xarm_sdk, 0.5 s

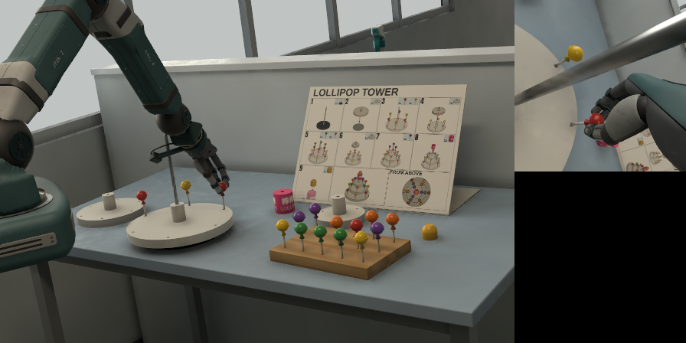R 539 377 96, 30 -13 -94, 48 87 4, 17, tips 16 30 125, 21 62 125, 4 63 125. Base. Camera 30 -1349 598, 32 91 -26, 92 -36 -13
arm.set_servo_cartesian([538.8, 377.5, 95.6, 177.8, 19.0, 150.3])
arm.set_gripper_position(152)
arm.move_thumb(16.3, 30.1, 124.5)
arm.move_index(21.3, 61.5, 125.1)
arm.move_middle(4.2, 63.1, 124.7)
base.move(0.0, 0.0, 0.0)

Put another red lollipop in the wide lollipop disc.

arm.set_servo_cartesian([540.0, 378.8, 93.1, 177.8, 19.0, 150.3])
arm.set_gripper_position(20)
arm.move_thumb(17.1, 37.1, 123.0)
arm.move_index(20.9, 56.6, 123.7)
arm.move_middle(4.3, 61.0, 123.9)
base.move(-0.1, 0.0, 0.0)
